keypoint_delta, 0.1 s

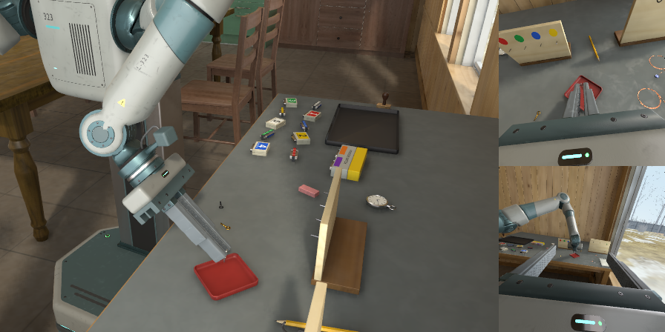R -655 169 703, 96 7 -27, -27 0 -96, 128. L -40 453 573, 67 72 -20, -29 0 -96, 9. Camera 510, 1 46 89, 100 -2 0

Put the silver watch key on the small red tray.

L507497497489514509486513501
